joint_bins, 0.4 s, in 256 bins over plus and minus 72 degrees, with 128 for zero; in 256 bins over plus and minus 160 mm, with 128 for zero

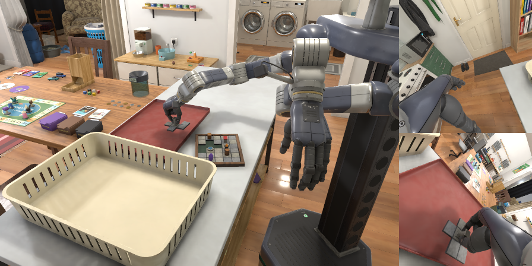R joints 42 70 -75 74 26 -98 64, 582 -371 74, -18 -17 -97, 67 -74 0, 1, tips 15 36 125, 16 59 125, 6 44 64, -10 41 57, -21 41 52. L joints -37 83 48 94 -89 -96 17, 506 293 283, 10 -6 -99, -36 -93 2, 96, tips 15 12 123, 21 -106 124, 4 -106 125, -13 -107 122, -28 -104 102. Torso joints 519. Base. Camera 855 699 659, -29 -81 -51, -94 34 -1

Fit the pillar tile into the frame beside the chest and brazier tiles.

141 128 124 147 133 140 108 0 128 128 128 128 128 128 128 129 128 128 129 128 128 129 127 128 128 128 128 128 128 128 255 128 128 128 128 128 128 128 128 128 128 128 128 128 128 128 129 128 128 128
